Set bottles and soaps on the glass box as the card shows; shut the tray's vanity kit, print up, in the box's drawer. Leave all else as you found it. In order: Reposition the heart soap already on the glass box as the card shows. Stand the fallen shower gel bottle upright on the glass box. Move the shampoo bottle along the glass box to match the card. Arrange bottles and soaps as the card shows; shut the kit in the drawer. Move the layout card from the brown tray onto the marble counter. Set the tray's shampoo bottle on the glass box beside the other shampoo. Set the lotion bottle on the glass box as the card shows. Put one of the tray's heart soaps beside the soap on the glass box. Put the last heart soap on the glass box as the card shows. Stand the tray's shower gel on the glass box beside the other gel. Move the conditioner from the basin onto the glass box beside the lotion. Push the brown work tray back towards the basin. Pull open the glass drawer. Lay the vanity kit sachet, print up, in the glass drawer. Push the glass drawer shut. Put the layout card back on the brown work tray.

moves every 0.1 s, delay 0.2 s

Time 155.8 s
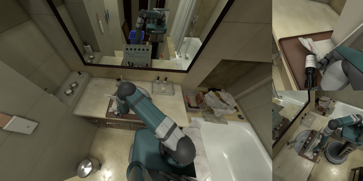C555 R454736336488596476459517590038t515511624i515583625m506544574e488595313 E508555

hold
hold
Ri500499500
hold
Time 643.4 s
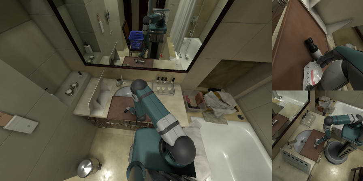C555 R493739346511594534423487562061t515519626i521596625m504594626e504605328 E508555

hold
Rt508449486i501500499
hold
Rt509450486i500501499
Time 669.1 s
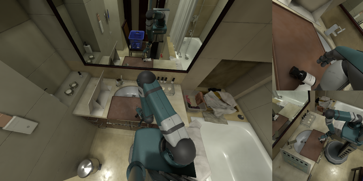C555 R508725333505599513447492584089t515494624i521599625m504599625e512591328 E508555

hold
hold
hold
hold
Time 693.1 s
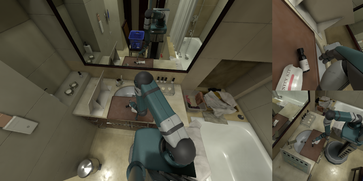C555 R496724353513593535425486565096t515483620i521611621m504612622e509590326 E508555

hold
hold
hold
hold
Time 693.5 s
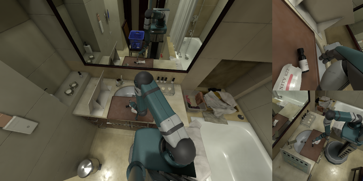C555 R496724353513593535425486565096t515483620i521611621m504612622e509590326 E508555

hold
hold
hold
hold
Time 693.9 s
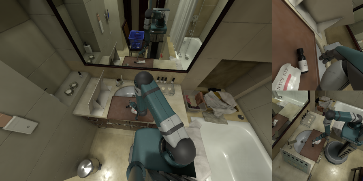C555 R496724353513593535425486565096t515483620i521611621m504612622e509590326 E508555

hold
hold
hold
hold
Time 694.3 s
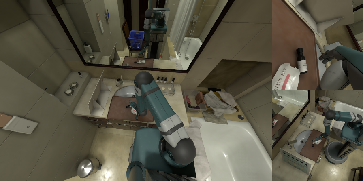C555 R496724353513593535425486565096t515483620i521611621m504612622e509590326 E508555

hold
hold
hold
hold
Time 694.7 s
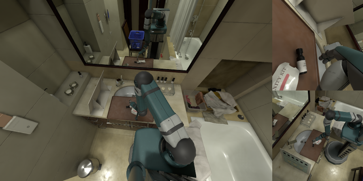C555 R496724353513593535425486565096t515483620i521611621m504612622e509590326 E508555

hold
hold
hold
hold
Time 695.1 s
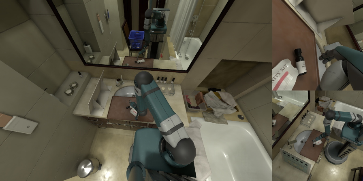C555 R496724353513593535425486565096t515483620i521611621m504612622e509590326 E508555

hold
hold
hold
hold
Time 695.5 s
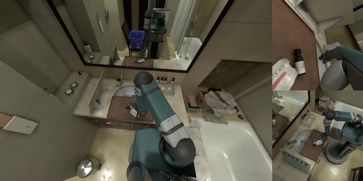C555 R496724353513593535425486565096t515483620i521611621m504612622e509590326 E508555

hold
hold
hold
hold
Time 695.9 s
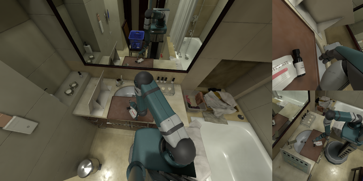C555 R496724353513593535425486565096t515483620i521611621m504612622e509590326 E508555

hold
hold
hold
hold
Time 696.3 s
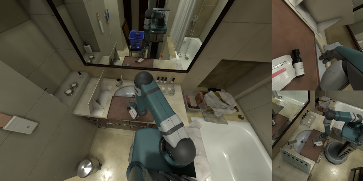C555 R496724353513593535425486565096t515483620i521611621m504612622e509590326 E508555

hold
hold
hold
hold
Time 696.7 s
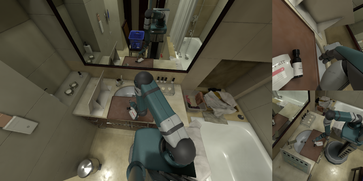C555 R496724353513593535425486565096t515483620i521611621m504612622e509590326 E508555

hold
hold
hold
hold
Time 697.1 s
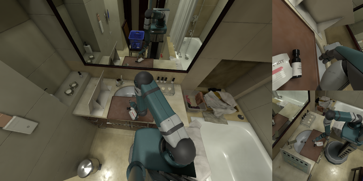C555 R496724353513593535425486565096t515483620i521611621m504612622e509590326 E508555

hold
hold
hold
hold
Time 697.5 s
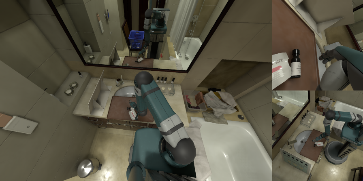C555 R496724353513593535425486565096t515483620i521611621m504612622e509590326 E508555

hold
hold
hold
hold
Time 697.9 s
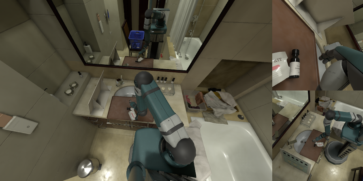C555 R496724353513593535425486565096t515483620i521611621m504612622e509590326 E508555

hold
hold
R500501498499502503500t500503502i500495503m500495503
R501501496497506506500t500511504i500489504m500488503
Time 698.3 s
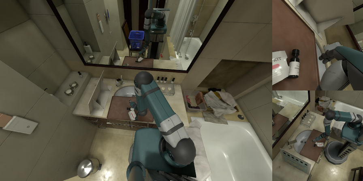C555 R496724353513593535425486565096t515483620i521611621m504612622e509590326 E508555

R501502492495510510500t500511504i500487504
R501502490494513513500t500509503i500489502m500489501
R501504488493515516500t500505501i500488500m500487500
R502504487493516518500i500488500m500487500
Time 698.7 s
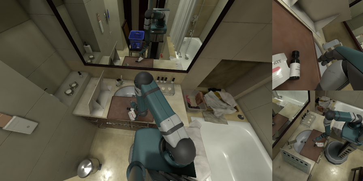C555 R496725351506595529434482573093t515492624i521600625m504601625e509591327 E508555

R502505486492517518500t500503500i500488500m500488500
R502504486492517518500t500512500i500487500m500488500
R502505485492517519500t500512500i500488500m500488500
R502505485492516519500t500511500i500488500m500488500
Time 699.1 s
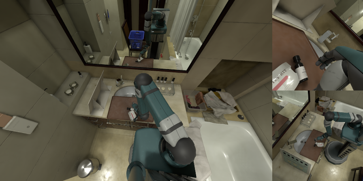C555 R495727345487597519459477588074t515496624i521586625m504586625e509596328 E508555

R502506485492516519500t500511500i500495500m500495500
R502505486492516518500t500511500i500495500m500495500
R502505486492515517500t500511500m500497500
R502505487493513516500t500499500i500499500m500499500
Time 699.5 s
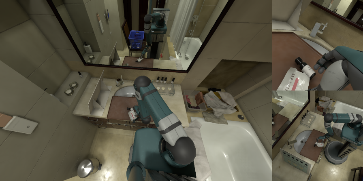C555 R495729337462592513491482598046t515513625i521573625m504575625e508603329 E508555

R501504490495510513500t500508499i500493499m500495499
R501502493496507508500t500504500i500499500m500499500
R500501496498503504500
Rt500507499i500498500m500498500
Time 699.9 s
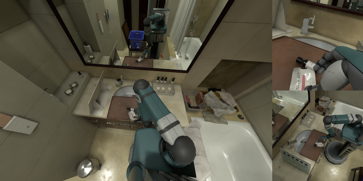C555 R495730333448584513508490599036t515518624i521569625m504571625e507609329 E508555

R500500500500500500500t500501500i500502500m500501500
hold
hold
hold
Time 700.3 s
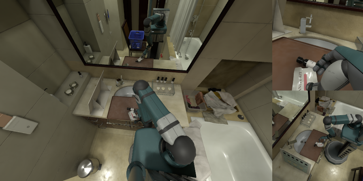C555 R495730333447584513510491599030t515524624i521569625m504570625e507610329 E508555

hold
hold
hold
hold
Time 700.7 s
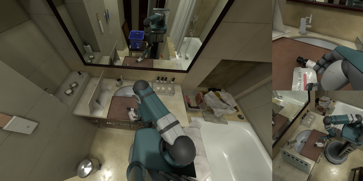C555 R495730333447584513510491599034t515522624i521571625m504572625e507610329 E508555

hold
hold
hold
R495506503501498498500
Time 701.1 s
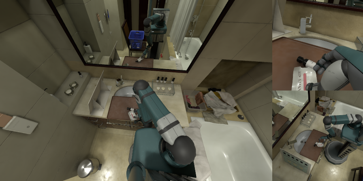C555 R495730333447584513510491599034t515522624i521571625m504572625e507610329 E508555

R491512506502495497500
R490517507503495496500
R491519506502495497500
R495518504501497498500
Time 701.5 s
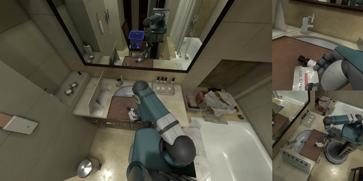C555 R493734334449585512505489599034t515522624i521571625m504572625e505613329 E508555

R498516501
R500510500
hold
Rt498497501
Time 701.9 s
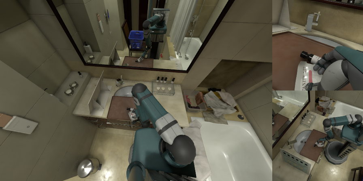C555 R491740336450586512502487599032t517524624i521571625m504572625e504617329 E508555

Rt498500500i500499500
Rt499504499i500496499m500498500
R500505502t499509499i500493499m500497500
R500504502501500500500t499509499
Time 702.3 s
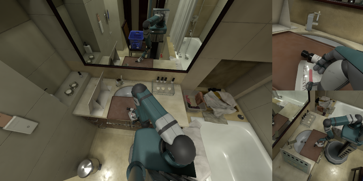C555 R491740336450586511501488599031t517525623i521570625m504573625e504617329 E508555

R500503505500498496500
R499502508499495491500t499503500m500497501
R499502510499493489500t499500500
R499502512499492489500t498499500i500501500
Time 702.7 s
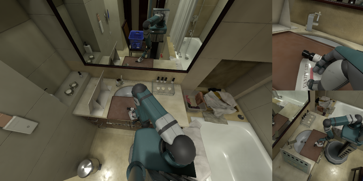C555 R491740337454588511499487599020t517531623i521564624m505568624e505614329 E508555

R499503513500492489500t497500500i500501501
R499503513500492490500t496500500
R499503513501492490500i500501501
R500504513501492490500t494502500i500502500
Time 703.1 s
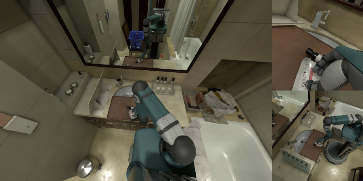C555 R491740341469595505484490598027t521524624i521565625m505567625e505608329 E508555

R500504514502492491500
R501503514502492491500
R501504513502492491500
R501504513503492492500t493501500i500504501m499504501
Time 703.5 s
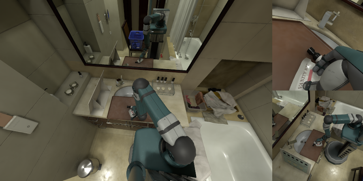C555 R491740345482598503472492596030t522522625i521567625m505567625e506603329 E508555

R501503513503491492500t491501500m499505501
R500501499499501501500t490501499i500504500
R500501495t490502499m500505500
Rm500503500
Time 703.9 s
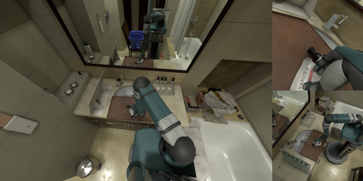C555 R491739348489599502465494593032t517523625i521571626m504571625e507601328 E508555

Rt496499500m501500500
hold
Rt498498500m500498500
Rt499498500
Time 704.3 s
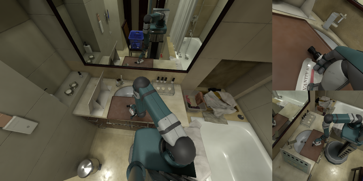C555 R491739347487599502467494594033t513524624i521572625m504573625e507602328 E508555

hold
Rt500498500
Rt500498501
Rt501498501
